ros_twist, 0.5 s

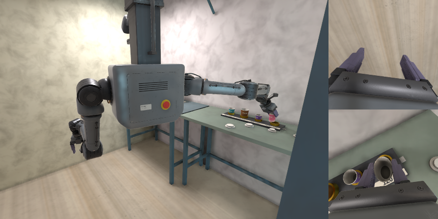R -38 -995 906, -7 -71 -71, -100 10 0, 43. L 500 332 676, 7 -6 -100, -19 -98 4, 94. Base. Camera -745 277 1299, 86 -43 -28, -45 -89 -1

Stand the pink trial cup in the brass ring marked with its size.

right_twist: {linear: {x: -0.008, y: -0.072, z: -0.023}, angular: {x: 0.00, y: 0.00, z: 0.00}}
right_gripper: {position: 0.041}
left_twist: {linear: {x: 0.000, y: 0.000, z: 0.000}, angular: {x: 0.00, y: 0.00, z: 0.00}}
left_gripper: {position: 0.094}
cmd_vel: {linear: {x: 0.000, y: 0.000}, angular: {z: 0.000}}
